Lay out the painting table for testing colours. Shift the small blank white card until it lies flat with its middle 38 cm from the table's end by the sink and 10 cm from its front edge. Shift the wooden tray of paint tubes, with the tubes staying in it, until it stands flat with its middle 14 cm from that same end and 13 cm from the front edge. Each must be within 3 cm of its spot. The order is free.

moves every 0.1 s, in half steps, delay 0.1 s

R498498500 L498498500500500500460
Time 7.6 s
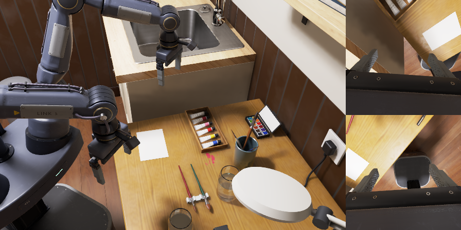C544 R460676386500600500450500414110e387597366 L498674490500600500450500413110e423593482

R493498494 L492508488500500500460
R486496489 L483524472500500500460
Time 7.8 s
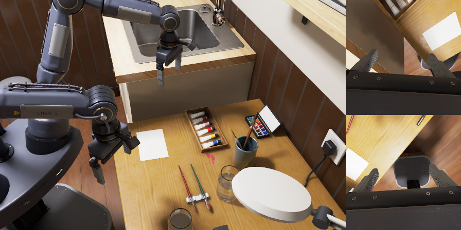C544 R460676386500600500450500414110e387597366 L498675490499600500450500413110e423593482

R476494479 L476542450
R467492471 L467560432
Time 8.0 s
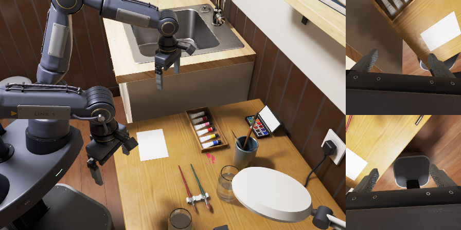C544 R458676384500600500450500414110e385595365 L496680485500600500450500413097e423592482

R459492463 L463570421500500498460
R452490457 L462572419500500498460
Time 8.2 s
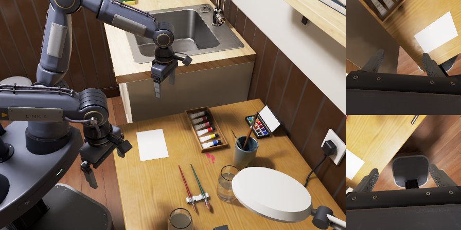C544 R454675380500600500450500414110e381594362 L492687476500600500450500413069e422592481

R450490455 L461572421500500500460
R452490455 L463572423498500500460
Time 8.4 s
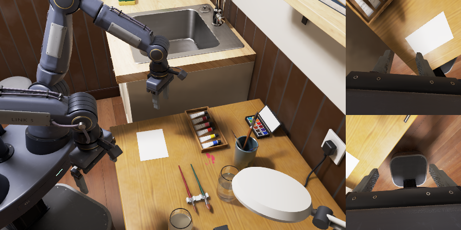C544 R450674376500600500450500414110e378592361 L489694470500600501450501413047e423592481

R457490461 L466574428498500500460
R460490465 L465578430
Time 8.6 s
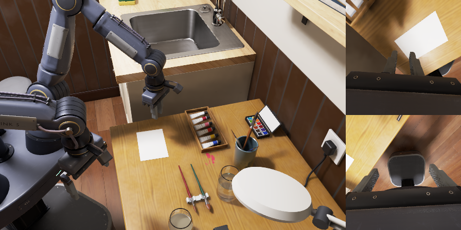C544 R444673371500600500450500414110e371590357 L484704460500600500450500413011e428593478

R467494471 L471570441
R477496481 L480550459
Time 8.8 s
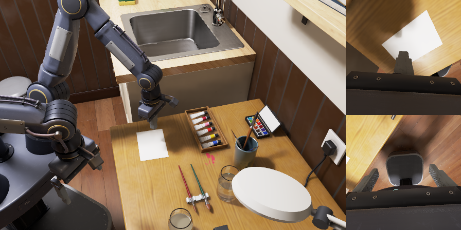C544 R441673368500600500450500414110e367589355 L481712453500600500450500413000e433595475

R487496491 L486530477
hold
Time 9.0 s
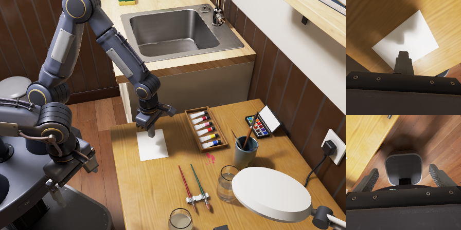C544 R439672367500600500450500414110e366589355 L480715451500600500450500413000e434596473

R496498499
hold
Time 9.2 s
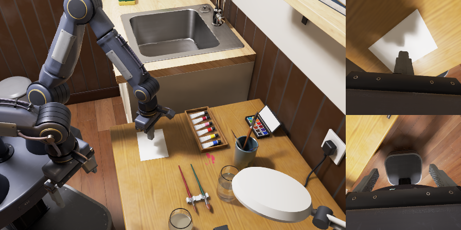C544 R439672366500600500450500414110e366589354 L480716450500600500450500413000e436596473

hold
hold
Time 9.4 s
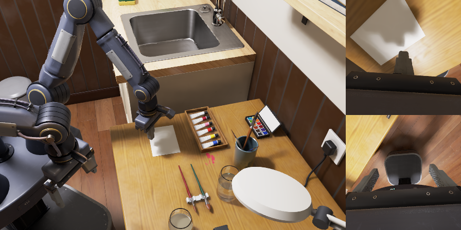C544 R439672366500600500450500414110e365589354 L480716450500600500450500413000e435596473

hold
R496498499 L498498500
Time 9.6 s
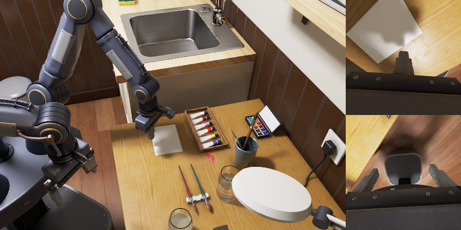C544 R439672366500600500450500414110e366589354 L480716450500600500450500413000e435596473

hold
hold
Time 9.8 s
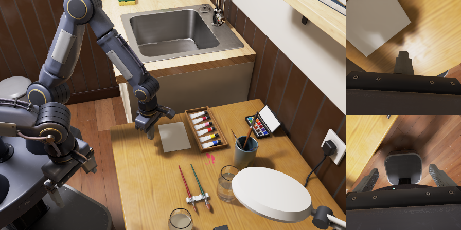C544 R439672366500600500450500414110e365589354 L480716450500600500450500413000e435596473

hold
L515502507
L535506517
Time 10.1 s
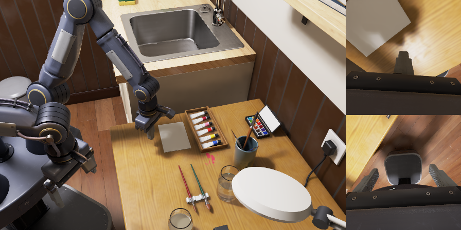C544 R439672366500600500450500414110e365589354 L480716450500600500450500413000e436597473

L554512527
L563514531
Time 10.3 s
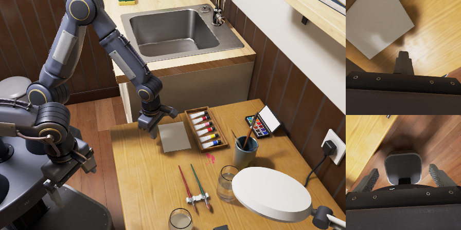C544 R439672366500600500450500414110e365589354 L484717452500600500450500413000e438598473

L565514532
L561514529
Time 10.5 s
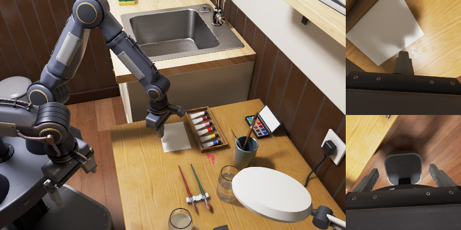C544 R439672366500600500450500414110e365589354 L490718455500600500450500413000e442600473

L545520521
L524526513
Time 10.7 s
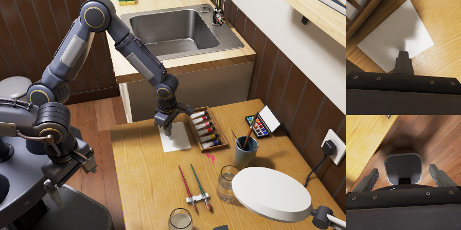C544 R439672366500600500450500414110e365589354 L497720459500600500450499413000e446604473

L509526506
L498522500
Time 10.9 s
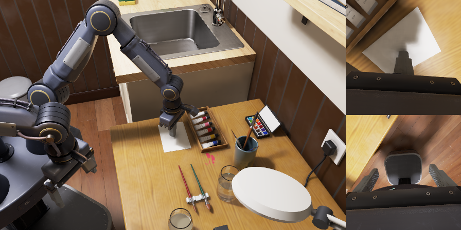C544 R439672366500600500450500414110e365589354 L501724460500600500450499413000e450607473

L481512492
L462510484
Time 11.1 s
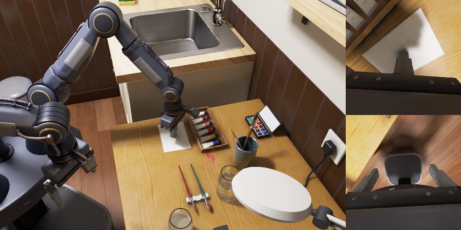C544 R439672366500600500450500414110e365589354 L501725460501600500450500413000e450607473

L442510472
L434512462
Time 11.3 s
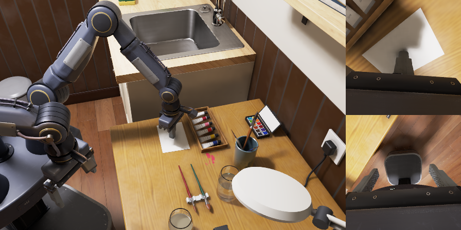C544 R439672366500600500450500414110e365589354 L499725459501600500450500414000e449606473

L436512452
L440512445
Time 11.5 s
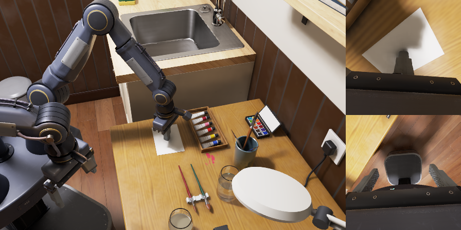C544 R439672366500600500450500414110e365589354 L493725456501600500450501413000e447604471

L447512438
L456512436
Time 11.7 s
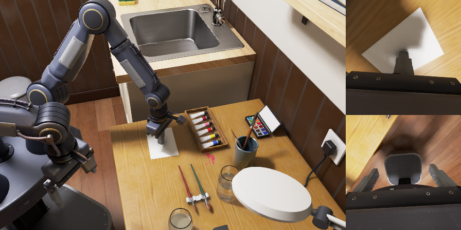C544 R439672366500600500450500414110e365589354 L488725450501600500450501413000e445602469

L461512431
L470512428
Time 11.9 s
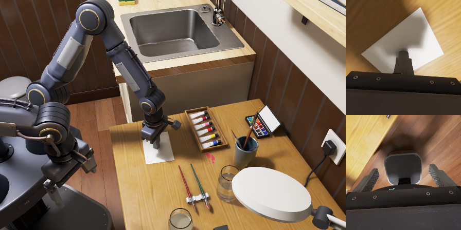C544 R439672366500600500450500414110e365589354 L483725443501600501450501413000e445601463

L476512426
L480512427
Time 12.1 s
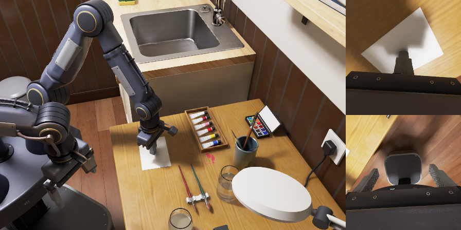C544 R439672366500600500450500414110e365589354 L481725437500600501450501413000e445601461

L485512423
L489510424
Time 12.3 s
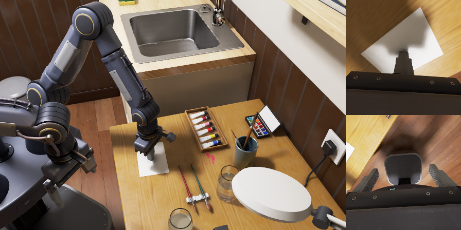C544 R439672366500600500450500414110e365589354 L480725430500600501450501413000e445601457

L493510423
L497510424
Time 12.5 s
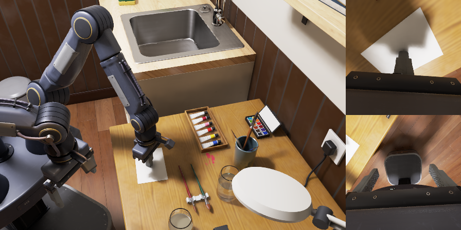C544 R439672366500600500450500414110e365589354 L479725423500600501450501413000e445602453

L499510424
L501510427
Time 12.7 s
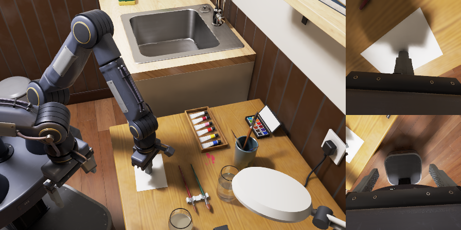C544 R439672366500600500450500414110e365589354 L479725413500600500450500413000e446604446

L503510427
L505510425
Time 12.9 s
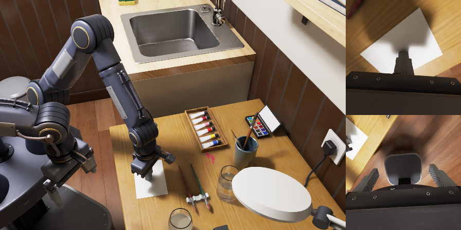C544 R439672366500600500450500414110e365589354 L480725406500600500450500413000e447605441

L507510426
L509510428
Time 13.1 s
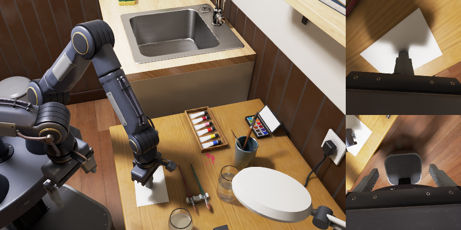C544 R439672366500600500450500414110e365589354 L480725401500600500450500413000e447607439

L506510440
L503510454
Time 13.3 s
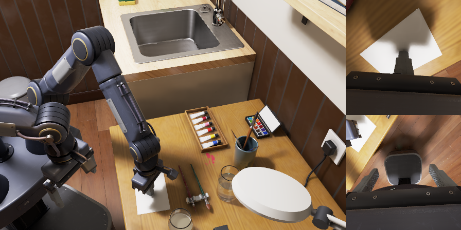C544 R439672366500600500450500414110e365589354 L482725392500600500450500413000e448610433

L501510474
L498510489
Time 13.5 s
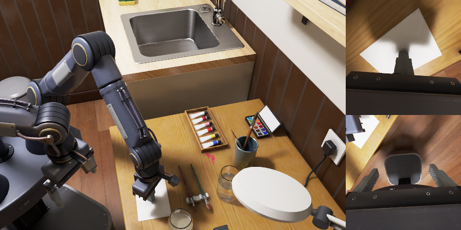C544 R439672366500600500450500414110e365589354 L483725388500600500450500413000e448611431

hold
hold
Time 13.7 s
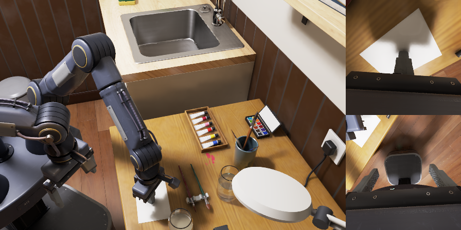C544 R439672366500600500450500414110e365589354 L483725388500600500450500413000e449611431

L496486497
L498460500
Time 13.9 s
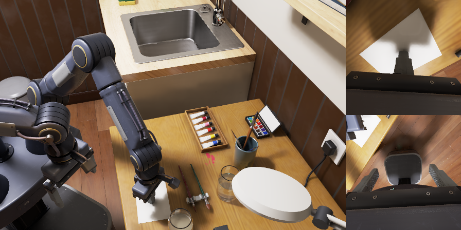C544 R439672366500600500450500414110e365589354 L483724387500600500450500413000e448610431

R498498502 L501428506500502500500
L505416517500506500520
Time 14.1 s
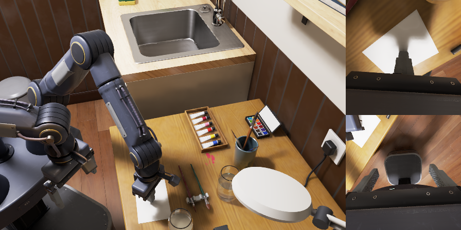C544 R439672366500600500450500414110e365589354 L483717388500600500449500414000e446607434

L516432540500512500500
L528456563500518500500
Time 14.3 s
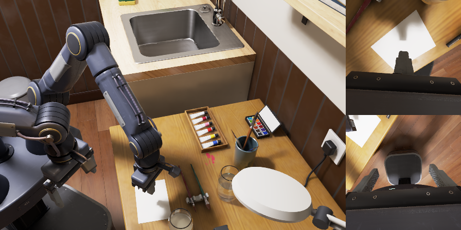C544 R439672366500600500450500414110e365589354 L484709391500600500446500416000e444603440

L538476585500526500500
L545488597500530500500
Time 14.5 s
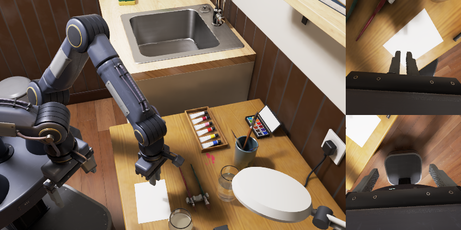C544 R439672366500600500450500414110e365589354 L487707397500600500441500419018e444603443

L547494601500530500500
L547496599500530500500
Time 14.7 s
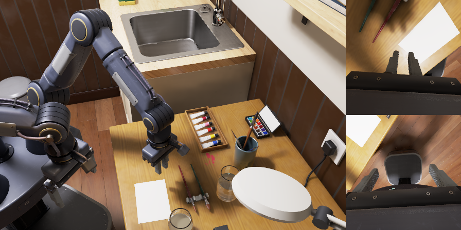C544 R439672366500600500450500414110e365589354 L493706409500600500432500427020e445602450

L547496599500532498500
L548494604500532498500
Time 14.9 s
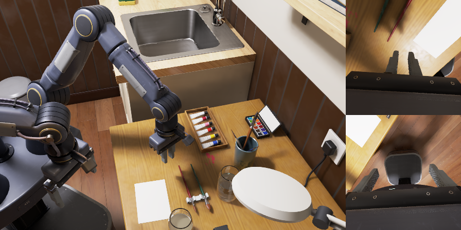C544 R439672366500600500450500414110e365589354 L499706422500600500422500438020e446602459

L545494599500530500500
L545494601502530500500
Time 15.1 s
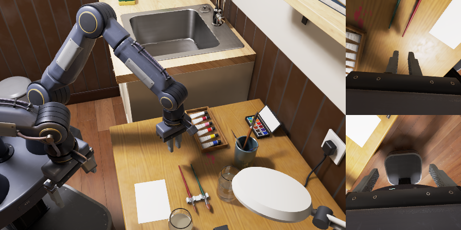C544 R439672366500600500450500414110e365589354 L504705433500600499415500447020e447603465

L547496599502532498500
L547498601500532498500
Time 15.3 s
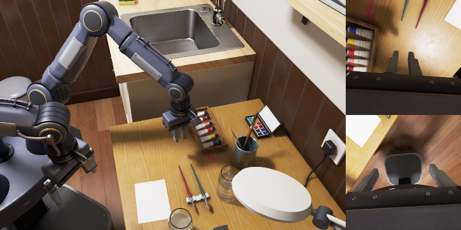C544 R439672366500600500450500414110e365589354 L510705444500600500410500457020e448604469

L545506599500528500500
L542516592500524500500
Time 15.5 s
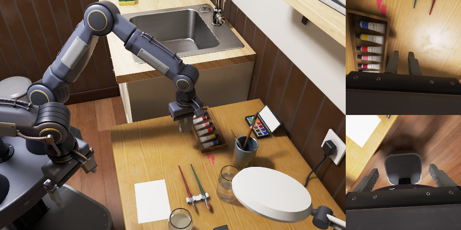C544 R439672366500600500450500414110e365589354 L515705455500600500406500467020e449607473

L531524568500516500500
L518524540500508498500
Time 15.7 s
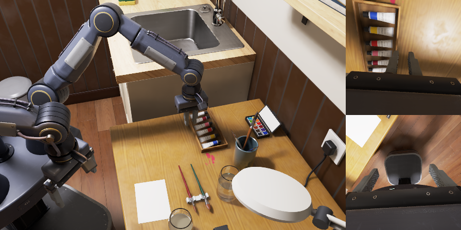C544 R439672366500600500450500414110e365589354 L519708463499600499404499473020e452610476

L508516520
hold
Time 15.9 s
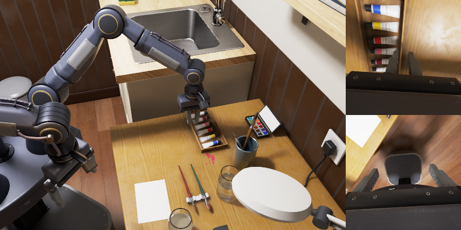C544 R439672366500600500450500414110e365589354 L520710465500600499403500474020e453611477

hold
hold
hold
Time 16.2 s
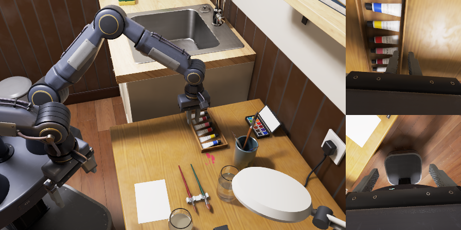C544 R439672366500600500450500414110e365589354 L520710465500600500403500474020e453611477

L498514500
L498532502500502500500
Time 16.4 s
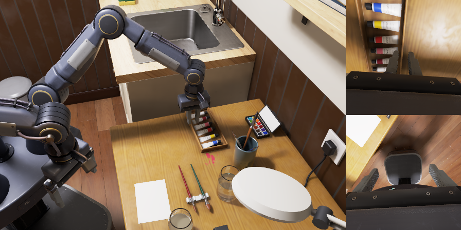C544 R439672366500600500450500414110e365589354 L520710465500600500403500474020e453611477

L497538504
L498534502
